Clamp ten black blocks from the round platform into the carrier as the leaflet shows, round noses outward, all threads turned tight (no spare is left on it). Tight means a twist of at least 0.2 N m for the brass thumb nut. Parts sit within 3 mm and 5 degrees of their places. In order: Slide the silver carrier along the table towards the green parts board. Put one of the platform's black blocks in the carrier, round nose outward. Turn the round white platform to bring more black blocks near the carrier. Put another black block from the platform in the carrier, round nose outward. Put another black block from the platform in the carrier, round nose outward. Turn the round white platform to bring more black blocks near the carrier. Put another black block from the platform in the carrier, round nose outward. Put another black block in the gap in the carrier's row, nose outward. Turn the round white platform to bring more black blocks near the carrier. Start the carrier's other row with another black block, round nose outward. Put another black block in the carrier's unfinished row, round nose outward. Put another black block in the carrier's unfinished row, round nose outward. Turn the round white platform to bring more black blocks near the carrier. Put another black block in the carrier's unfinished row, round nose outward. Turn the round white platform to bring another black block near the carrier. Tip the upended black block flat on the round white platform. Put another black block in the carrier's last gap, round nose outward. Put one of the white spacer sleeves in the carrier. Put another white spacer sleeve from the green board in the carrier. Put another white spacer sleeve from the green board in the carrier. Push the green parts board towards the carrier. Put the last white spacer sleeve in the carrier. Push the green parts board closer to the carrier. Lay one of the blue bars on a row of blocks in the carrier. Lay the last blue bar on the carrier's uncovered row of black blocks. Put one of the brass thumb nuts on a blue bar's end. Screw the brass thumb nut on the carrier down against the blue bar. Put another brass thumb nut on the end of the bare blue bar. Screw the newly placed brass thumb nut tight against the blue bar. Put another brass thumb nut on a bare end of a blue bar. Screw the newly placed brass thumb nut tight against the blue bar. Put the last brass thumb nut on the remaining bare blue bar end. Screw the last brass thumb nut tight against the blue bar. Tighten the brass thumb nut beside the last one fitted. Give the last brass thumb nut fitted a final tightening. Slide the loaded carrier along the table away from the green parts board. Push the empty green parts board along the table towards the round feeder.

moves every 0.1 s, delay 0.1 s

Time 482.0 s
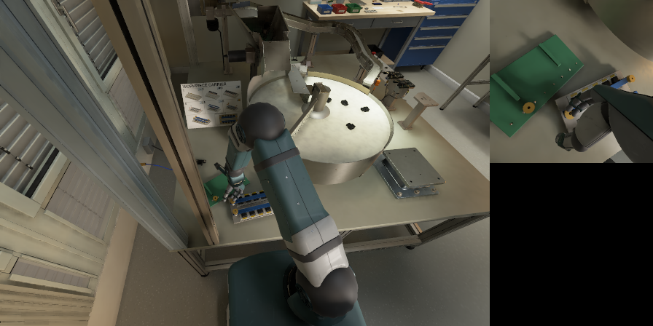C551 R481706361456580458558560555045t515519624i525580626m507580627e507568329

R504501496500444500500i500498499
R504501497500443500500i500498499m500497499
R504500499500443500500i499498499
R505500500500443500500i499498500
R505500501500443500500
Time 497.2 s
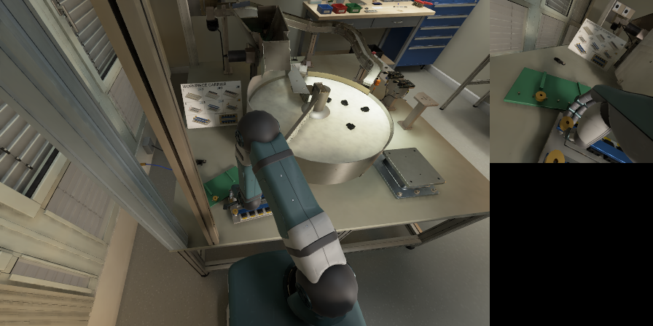C551 R485715363477597497486500599013t508533623i524561625m506560624e506576334

hold
Rt519529487i497484493m500487494
R499500501t509513497i498493498m500494498
R499500502500502501500t500499500i500501500m500501500
Rt500497500i500503500m500503500
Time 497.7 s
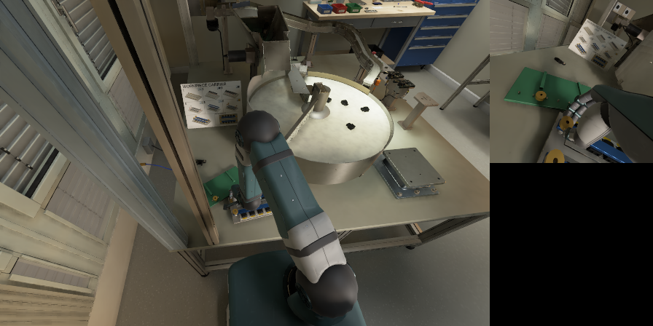C551 R485715363477597497486500599014t508532623i524562625m506561624e506576334

R499500502t501496500i500505500m500505500
Rt505493501i500508500m500509501
Rt508493501i500506500m500508501
Rt510494501i500503500m500504501
Rt505498500
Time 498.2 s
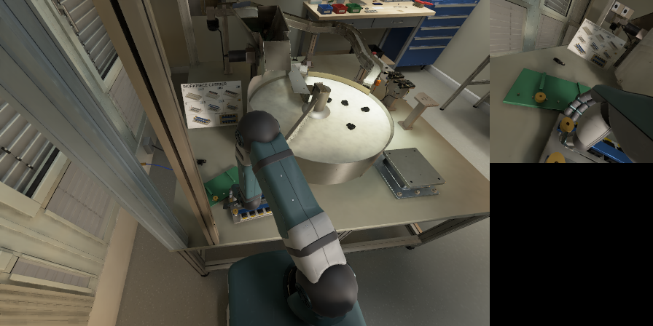C551 R485715364476597497487500599032t512523624i524570625m506570625e506576334

Rt502501500
Rt499502500
R500499499500497498500
R499499499501490492500
R498499499503483488500
R498500499504481487500
